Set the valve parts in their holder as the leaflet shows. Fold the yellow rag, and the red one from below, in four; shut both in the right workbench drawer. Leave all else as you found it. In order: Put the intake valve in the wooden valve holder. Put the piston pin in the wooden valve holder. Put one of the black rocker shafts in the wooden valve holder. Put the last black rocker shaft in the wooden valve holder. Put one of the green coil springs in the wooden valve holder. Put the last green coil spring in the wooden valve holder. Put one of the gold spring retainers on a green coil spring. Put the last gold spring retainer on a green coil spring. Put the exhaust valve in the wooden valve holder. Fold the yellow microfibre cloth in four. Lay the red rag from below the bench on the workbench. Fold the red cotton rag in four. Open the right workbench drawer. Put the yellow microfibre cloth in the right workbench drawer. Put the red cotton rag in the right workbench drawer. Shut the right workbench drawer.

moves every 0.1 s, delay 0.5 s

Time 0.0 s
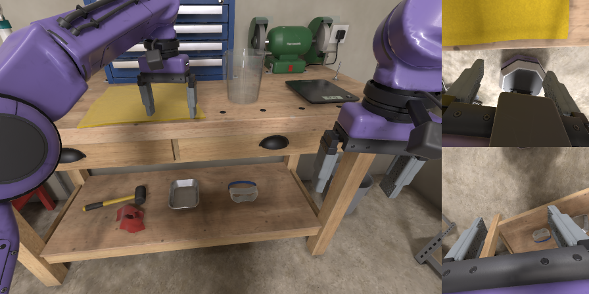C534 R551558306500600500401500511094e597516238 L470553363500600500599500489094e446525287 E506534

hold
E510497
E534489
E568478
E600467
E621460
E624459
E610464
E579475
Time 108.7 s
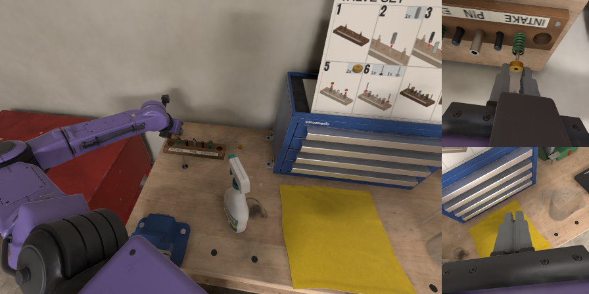C548 R606569284538564567587500450004e621559175 L456645401514583554403500525020e393582311 E535548

L500505500
L500505500
L500505500
L500505500
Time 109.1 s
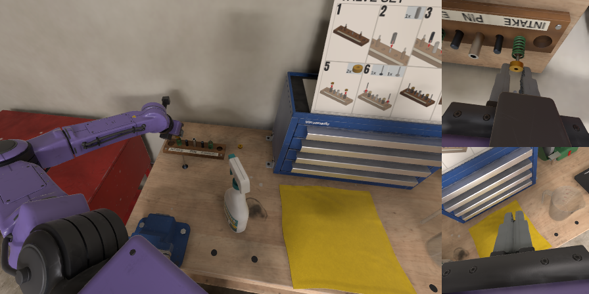C548 R606569284538564567587500450004e621559175 L456646401515583554403500526020e393581311 E535548

L500504500
L500503499
L500500500
hold
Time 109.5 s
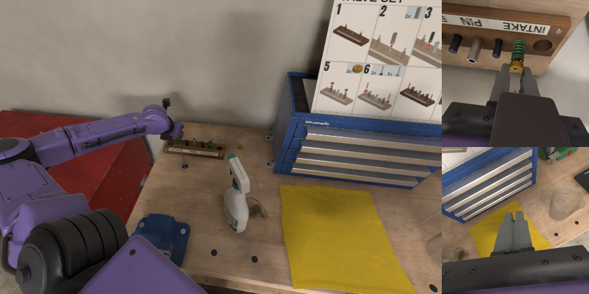C548 R606569284538564567587500450004e621559175 L456649401514583554403500526020e394580312 E535548

L500500500
hold
hold
hold
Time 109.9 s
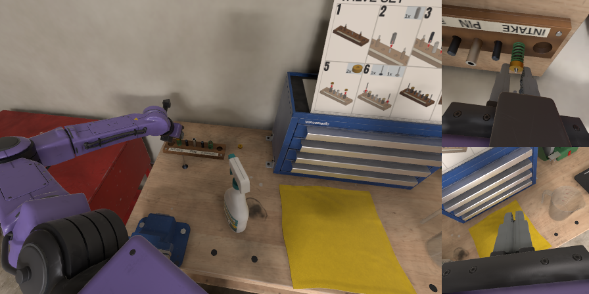C548 R606569284538564567587501450004e621559175 L456649401514583554403500526020e394580312 E535548

L500500500500500500515
L500500500500500500510
hold
hold
hold
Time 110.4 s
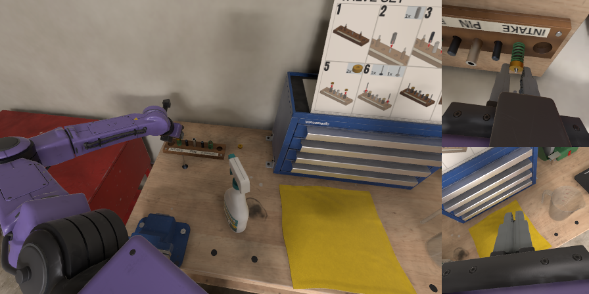C548 R606569284538564567587501450004e621559175 L456649401514583554403500526020e394580312 E535548

hold
L500490499
L501480499
L506469499
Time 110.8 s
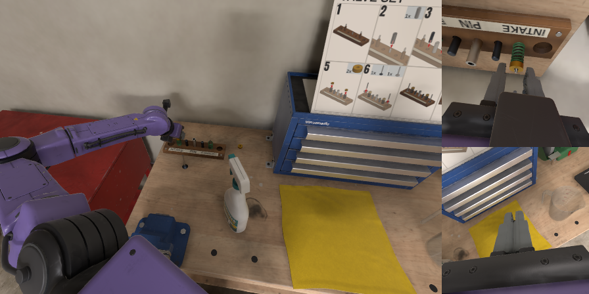C548 R606569284538564567587500450004e621559175 L456649401514583554403500526030e394580312 E535548

L513466500
L528473500500501500500
L542484500500502500503
L553493500
L558498500500503500500
L559500499
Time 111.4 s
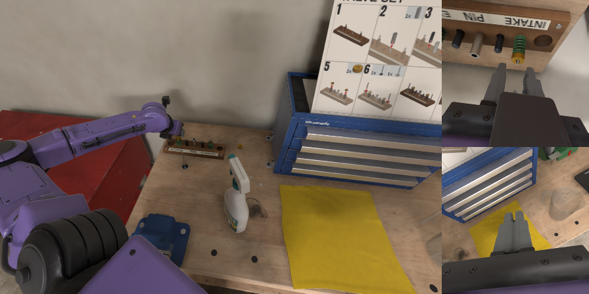C548 R606569284538564567587500450004e621559175 L457643401515583554403500526030e393581311 E535548

L560500499500503500500
L560501498500503500500
L560500498500503500503
L560500498500503499500e551484522
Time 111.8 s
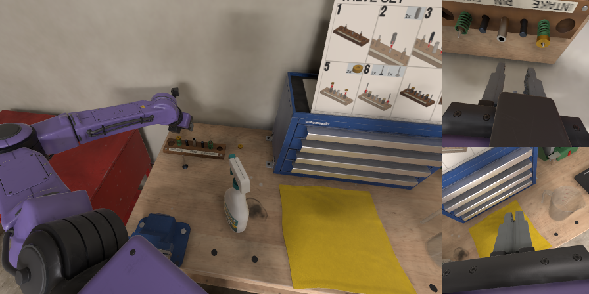C548 R606569283538564567587500450004e621559175 L470637401515583554404500527033e401569321 E535548

L559500499500503499500e552489519
L558501499500503499500e550494516
L555504500500503500500e550497513
L546515500
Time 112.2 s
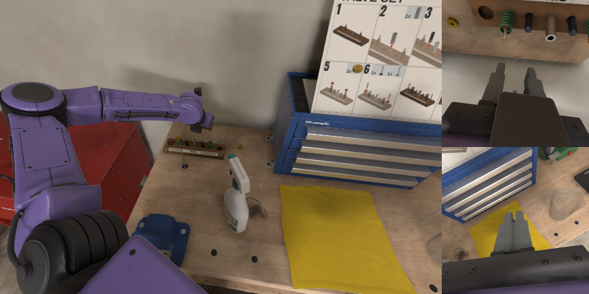C548 R606569284538564567587500450004e621559175 L490638401516583554405499530035e418557331 E535548

L534527500
L521536501
L511538502
L504533502
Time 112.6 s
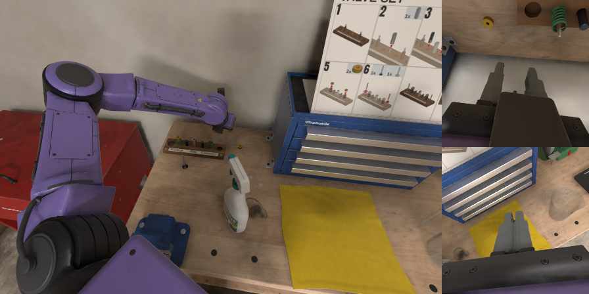C548 R606569283538564567587500450004e621559175 L509638401518583553406500533036e435554337 E535548

L501525501e507514503
L500515501
hold
hold
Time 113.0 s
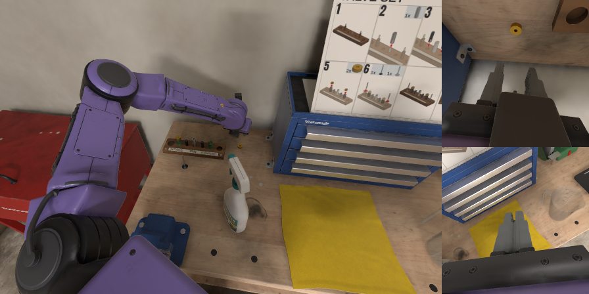C548 R606569284538564567587501450004e620559175 L520646401519583552406500534036e447557340 E535548

hold
hold
hold
L500501500500501500500
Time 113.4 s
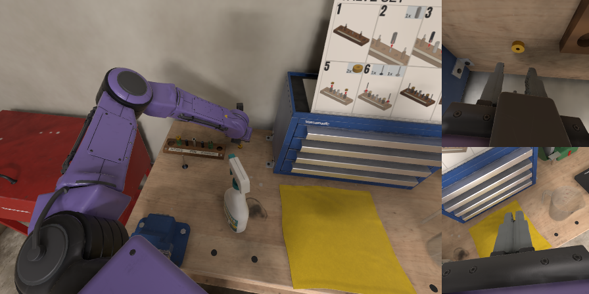C548 R606569284538564567587500450004e621559175 L521654401519583553406500534036e450561340 E535548

L500503500
L500505500
L500506499
L500507499
L500507499
L500508500
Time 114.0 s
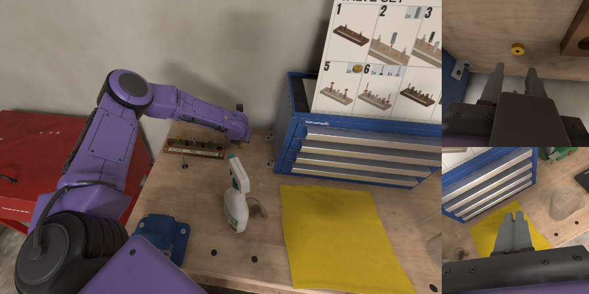C548 R606569284538564567587501450004e621559175 L521655401519583553406500535036e450561341 E535548

L500507500
L500507499
L500507499500500499500
L500508499
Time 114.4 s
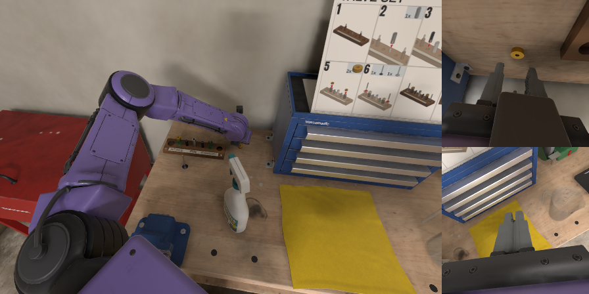C548 R606569284538564567587501450004e621559175 L521657401519583552406500535036e450562341 E535548

L500508500
L500506500
L500504500500501500500
hold
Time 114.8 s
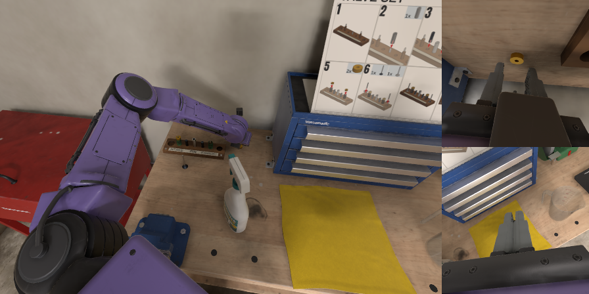C548 R606569284538564567587501450004e621559175 L521659401519583552406500535036e451563341 E535548

hold
hold
L500500500500500500495
hold
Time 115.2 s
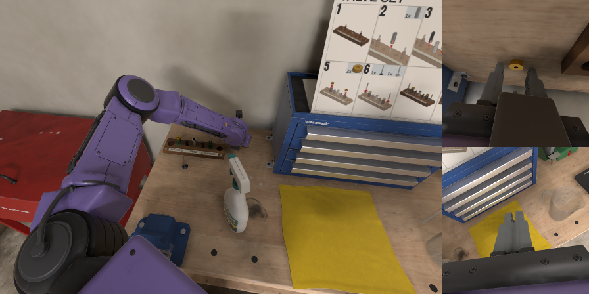C548 R606569283538564567587500450004e621559175 L521662401520583552406500535036e452565341 E535548

L500500500500500500495
hold
L500500500500500500495
hold
L500500500500500500495
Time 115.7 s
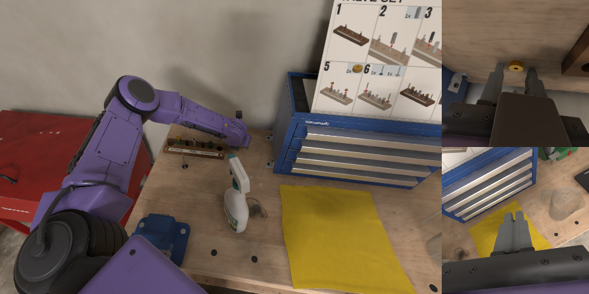C548 R606569284538564567587501450004e621559175 L521662401520583552407500536031e452565341 E535548

hold
L500500500500500500495
hold
hold
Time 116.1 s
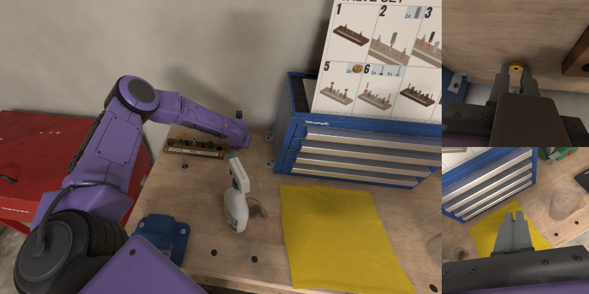C548 R606569284538564567587501450004e621559175 L521662401520583552407500536021e452565341 E535548

hold
L499494499
L499486499
L499474499e489487498
L499466499500499500500e487484497
L499461498e485482496
L498460498e486480495
L494464497e484483495
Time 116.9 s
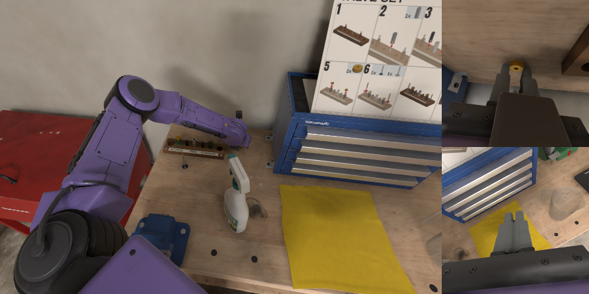C548 R606569283538564567587501450004e620559175 L521661401520583552407500536019e451564341 E535548

L489470497e482486495
L479479496e474491494
L471487496e469495493
L464494495e464500492
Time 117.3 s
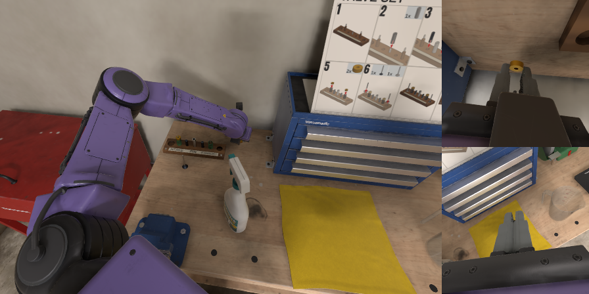C548 R606569284538564567587501450004e621559175 L521649400520583553406501535019e447558340 E535548

L461497495e462504491
L460499495
L460499495
L459500495
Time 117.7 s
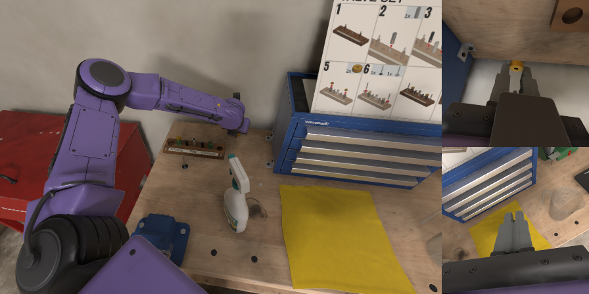C548 R606569284538564567587501450004e620559175 L517641399520583553406500535019e441555338 E535548

L461500495
L467504496
L475507497
L486511498
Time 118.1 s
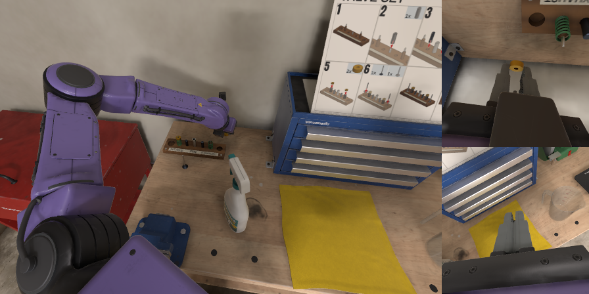C548 R606569284538564567587501450004e621559175 L504640398520583553406501535019e429555335 E535548

L493511499
L498509500
L500504500
L500501500
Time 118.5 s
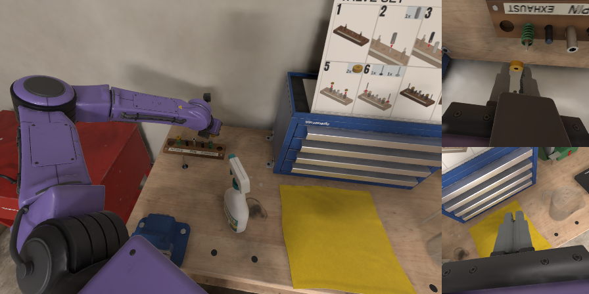C548 R606569284538564567587501450004e621559175 L491641396520583552406501535019e414559329 E535548

hold
hold
L500500500
L501501500
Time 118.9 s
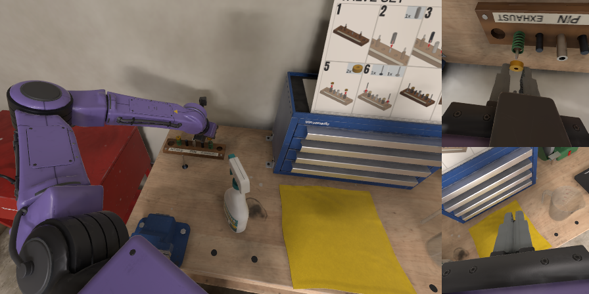C548 R606569283538564567587501450004e620559175 L489644396520583552406500535019e413560329 E535548

L501502500
L501503500500500501500
L501504500
L501505500
L500506500
L500506500
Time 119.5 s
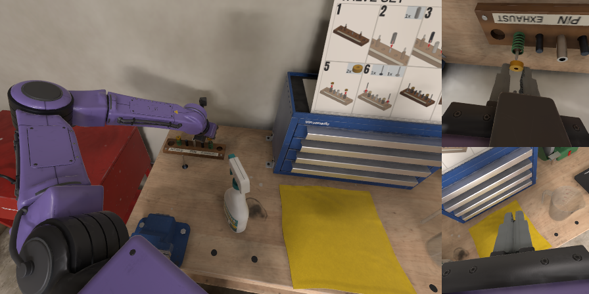C548 R606569284538564567587500450004e621559175 L489644396520583552406500535019e414560329 E535548

L500506500
L500505500
L500505500
L500505500
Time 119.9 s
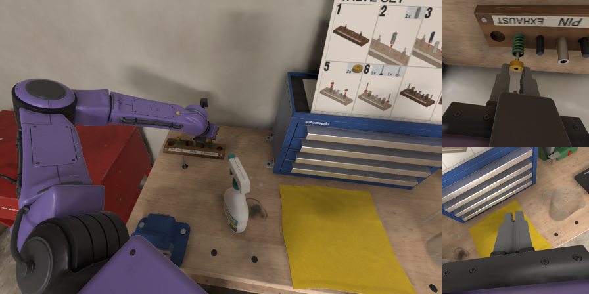C548 R606569284538564567587500450004e621559175 L490646396519583552406500535019e415560330 E535548

L500505500
L500504500
L500503500
L500503500
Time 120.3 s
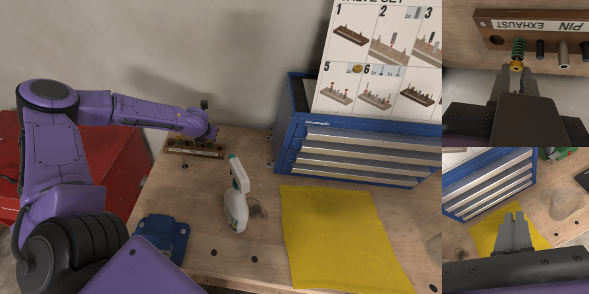C548 R606569284538564567587500450004e621559175 L490647396519583552406500535019e416560331 E535548

hold
hold
hold
hold
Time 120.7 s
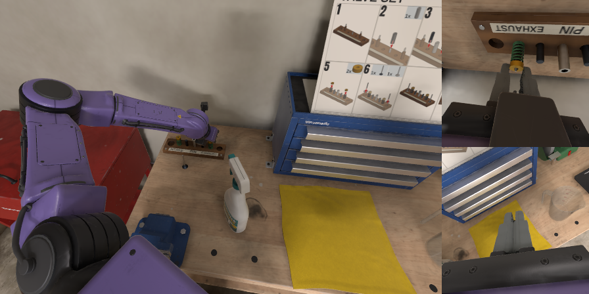C548 R606569284538564567587500450004e621559175 L490649396519583552406500535019e417560331 E535548

L499501500500500500515
L499501500500500500510
hold
L500500499
hold
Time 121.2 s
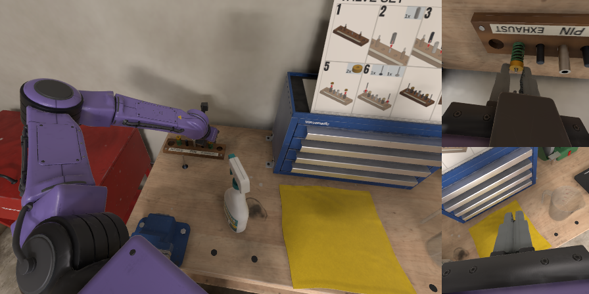C548 R606569284538564567587501450004e621559175 L490649396519583553406500535019e417561331 E535548

hold
L500500500
hold
hold
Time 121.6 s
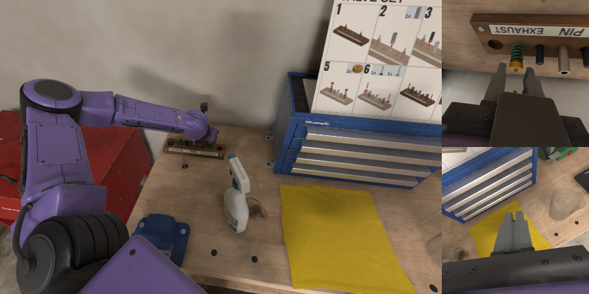C548 R606569283538564567587500450004e621559175 L490650396519583553406500535029e417561331 E535548

L500490500e494502497
L500480500
L499467499499499500500
L497463497498497500500
L492469493495492499500
L488481490492487499500
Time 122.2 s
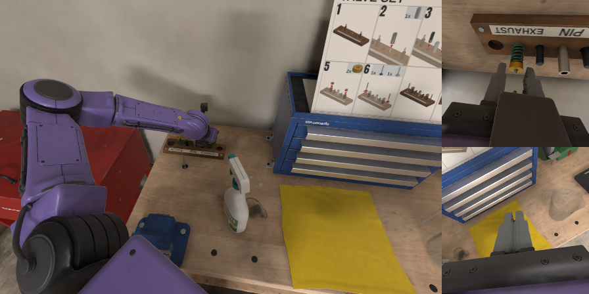C548 R606569284538564567587500450004e621559175 L490650396519583553406500535029e417561331 E535548

L484492486489484499500
L482498485488482499497
L481500484487481499500
L480500483487481499500
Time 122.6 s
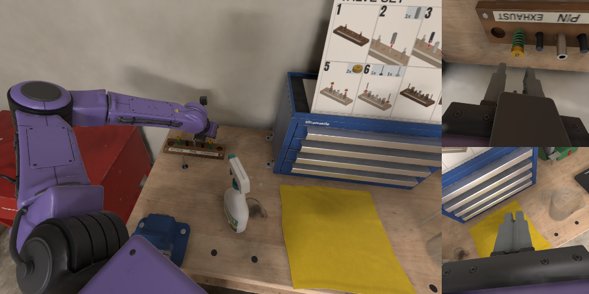C548 R606569284538564567587500450004e621559175 L489641396519583552406500534029e413560329 E535548

L481500483487481499500
L481500483487481499500
L481500483487480499500
L481500483487480499500
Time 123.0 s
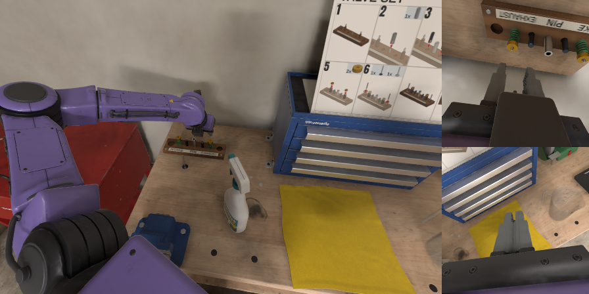C548 R606569284538564567587501450004e621559175 L485636392513588546402504519029e410560326 E535548

L481500482487480499500
L481500482487481498500e491509494
L482499482487481498500e491510494
L482500483487481499497e491511494
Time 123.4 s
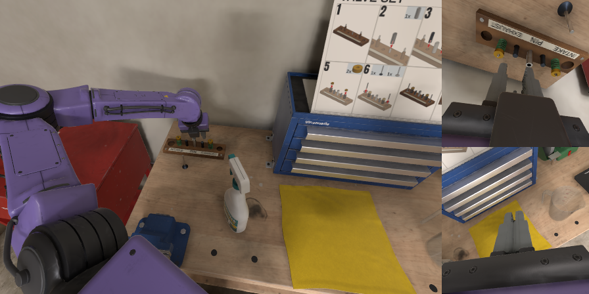C548 R606569284538564567587501450004e621559175 L478636386505594533400507494026e407560324 E535548

L482500483487481499500e492509494
L482502483487481499500e492511494
L485510485489484499500
L488520488492487500500
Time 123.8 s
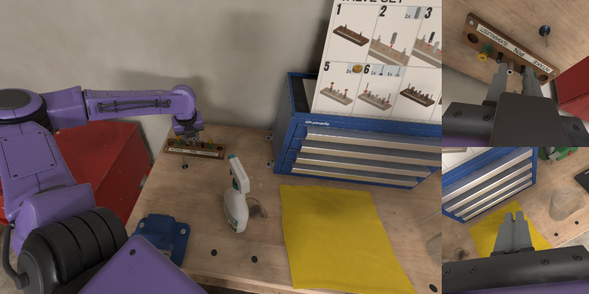C548 R606569284538564567587501450004e621559175 L472636380501598520404507471026e404562322 E535548

L493530493495492500500
L496535497
L499532499
L500525500
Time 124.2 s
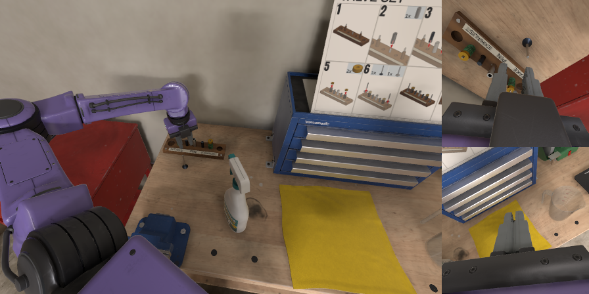C548 R606569284538564567587501450004e621559175 L466636374500600506413503451026e401566320 E535548

L500515500
hold
hold
hold
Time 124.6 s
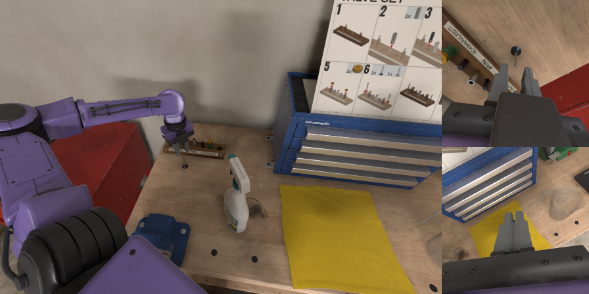C548 R606569284538564567587500450004e621559175 L464644372500600500418500443023e402566321 E535548

hold
L500500500500500500495
hold
L500500499500500500495
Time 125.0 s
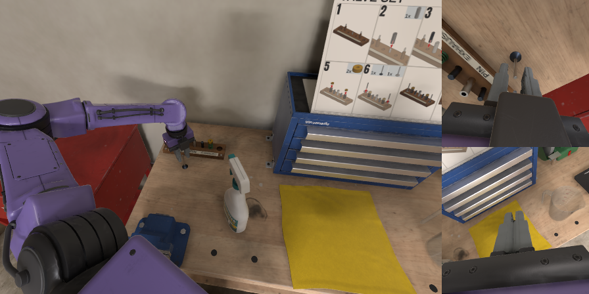C548 R606569284538564567587500450004e621559175 L464651372500600500418500443023e403565322 E535548

hold
L500499500500500500495
L500499500
L500500500500500500497
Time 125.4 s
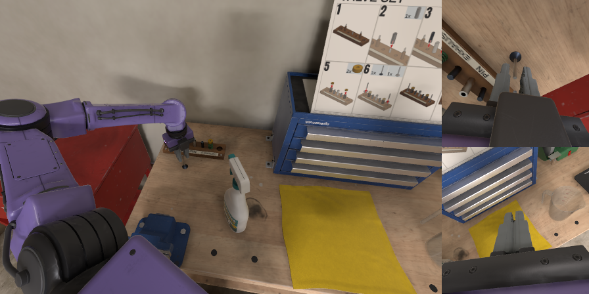C548 R606569284538564567587501450004e621559175 L464651372500600500418500443018e403566322 E535548

L500500500
L500500500500500500497
hold
hold
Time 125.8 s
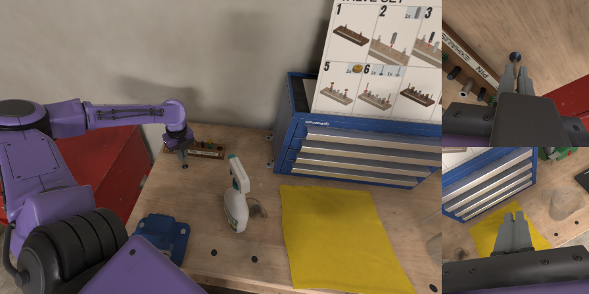C548 R606569284538564567587500450004e621559175 L464651372500600500418500443009e403566322 E535548

L500500500500500500504
hold
hold
hold
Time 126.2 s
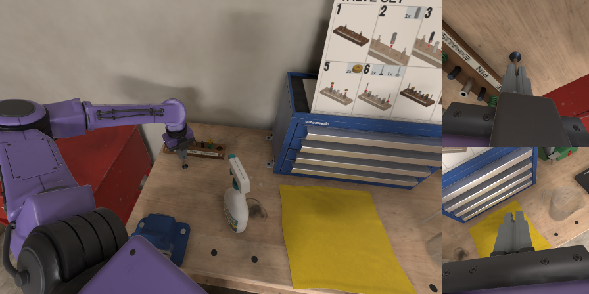C548 R606569284538564567587500450004e621559175 L464651372500600500418500443004e403566322 E535548

hold
L501492500
L501483499
L502470499
L503462499
L505458500
L508460502
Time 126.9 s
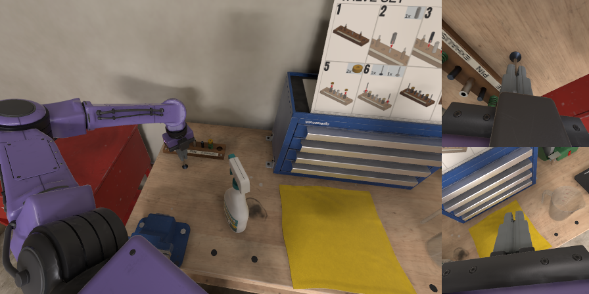C548 R606569284538564567587500450004e621559175 L464651372500600500418500443004e403566322 E535548

L516469508
L525479513
L534489519
L539495521e544471524
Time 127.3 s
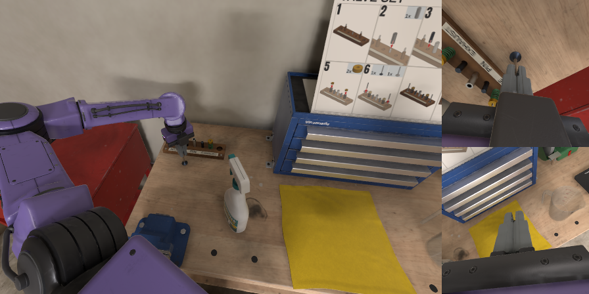C548 R606569284538564567587500450004e621559175 L464643372500600500418500443004e401566320 E535548

L542498523
L543500523
L543500524
L543501523
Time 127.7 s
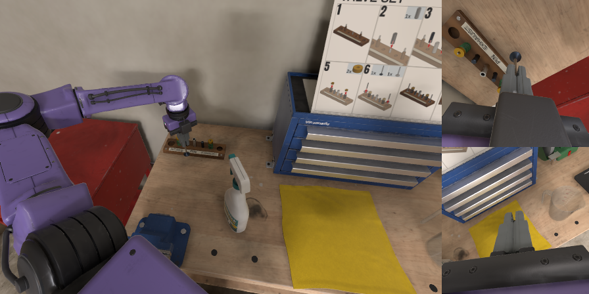C548 R606569284538564567587500450004e621559175 L470631375500600500418500443004e408556324 E535548

L540504522
L536508521
L524515517
L513521514
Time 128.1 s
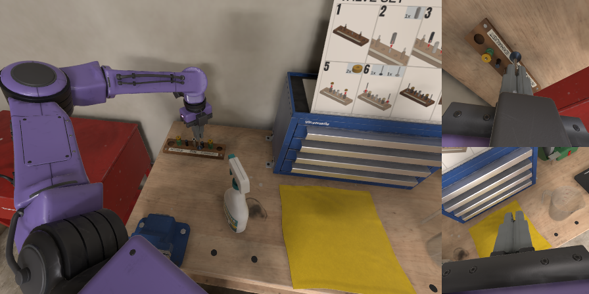C548 R606569283538564567587500450004e621559175 L483631382499600499418499443004e424550332 E535548

L504522509
L500519506
L499512503
hold
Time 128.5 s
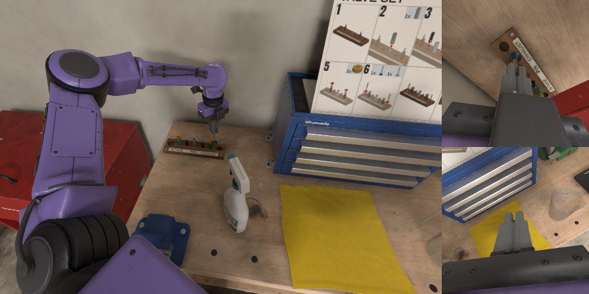C548 R606569283538564567587500450004e620559175 L495631388499600499418499443004e436549336 E535548

hold
L500500500
hold
hold
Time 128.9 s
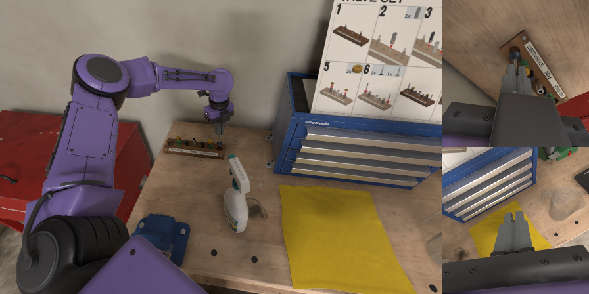C548 R606569283538564567587500450004e621559175 L498638392500600500418500443004e442553338 E535548

L500500500
L500501500
L500503500
L500505500
L500506500
L500507500
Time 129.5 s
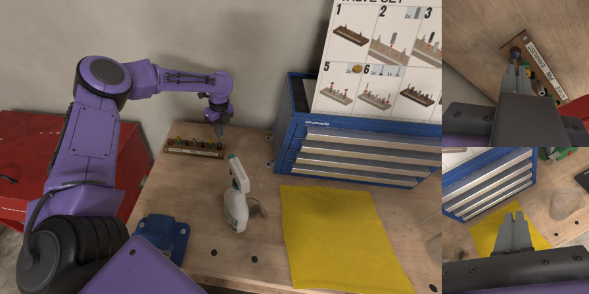C548 R606569283538564567587500450004e621559175 L498640392500600500418500443004e442553338 E535548

L500507500
L500507500500501500500e500507502
L500507500
L500507500
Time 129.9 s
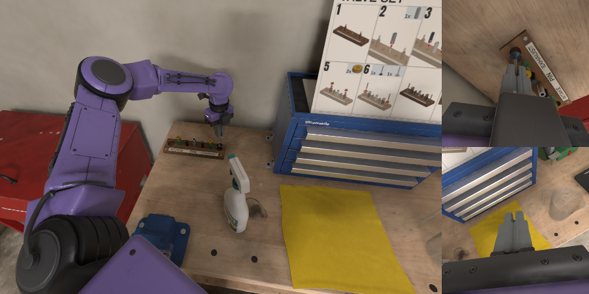C548 R606569284538564567587501450004e621559175 L498641392500600500418500443004e443554338 E535548

L500506501
L500506500
L500506500
L500507499
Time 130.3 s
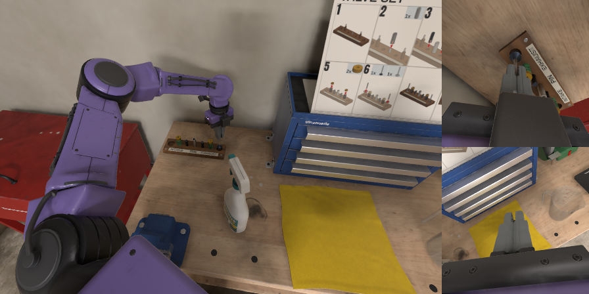C548 R606569284538564567587501450004e621559175 L498643392500600500417500444004e443555339 E535548

L500507500
L500507500
L500507500
L500506500
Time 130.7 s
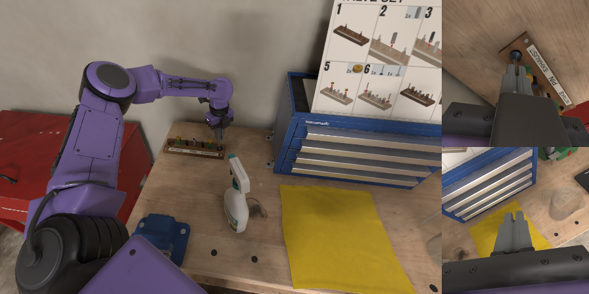C548 R606569283538564567587500450004e621559175 L498645393500600500417500444004e443556339 E535548

L500505500
hold
L500502500
hold
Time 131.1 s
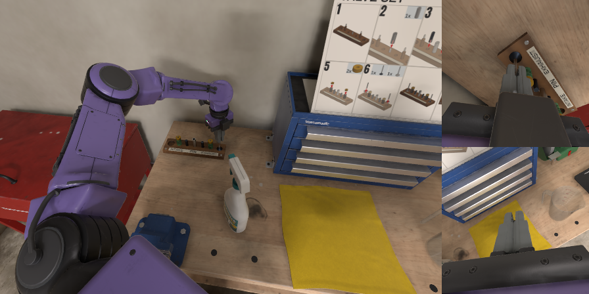C548 R606569284538564567587500450004e621559175 L498647393500600500417500444004e444557339 E535548

hold
L500501500500500500518
hold
hold
